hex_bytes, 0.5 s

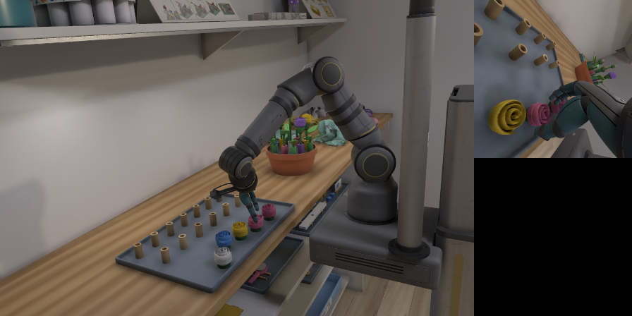R 9 468 982, 26 97 0, 0 0 100, 54, tips 13 6 105, 20 72 105, 5 73 105. Base. Camera 524, -2 30 95, 100 8 0

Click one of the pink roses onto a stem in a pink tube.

8268078788008008007D67FF84E8008007A480180079E801800800800
